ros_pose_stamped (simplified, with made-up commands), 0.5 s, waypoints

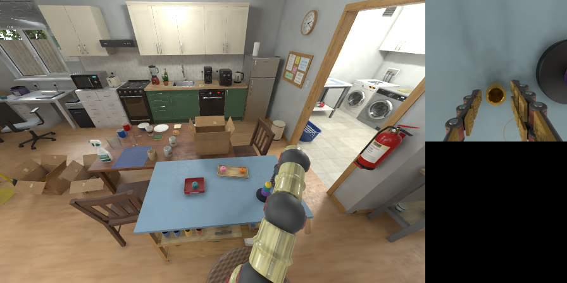R 379 -652 54, 0 1 -100, 5 100 1, 45. Base. Camera 50 136 1000, 67 -42 -61, -53 -85 0
pose: {position: {x: 0.3786, y: -0.6522, z: 0.0542}, orientation: {x: -0.023, y: -1.000, z: -0.007, w: 0.002}}
gripper: {position: 0.0454}
base: {forward: 0.0000, left: 0.0000, turn_left: 0.000}

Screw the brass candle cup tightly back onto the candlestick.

pose: {position: {x: 0.3789, y: -0.6528, z: 0.0340}, orientation: {x: -0.022, y: -1.000, z: -0.006, w: -0.001}}
gripper: {position: 0.0455}
base: {forward: 0.0003, left: -0.0001, turn_left: 0.001}
